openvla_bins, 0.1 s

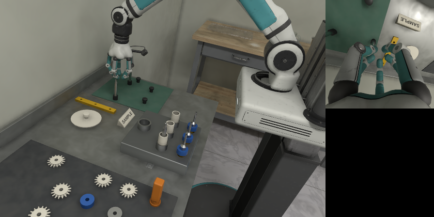R -189 -149 1066, -14 83 54, -82 21 -53, 26, tips 0 -21 146, 20 -7 147, 12 17 146, -12 17 146, -20 -6 146. Base. Camera 638, 15 -83 -54

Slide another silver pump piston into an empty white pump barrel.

124 127 134 128 128 128 42 128 128 128 128 128 128 128 128 128 128 128 128 128 128 128 128 128 128
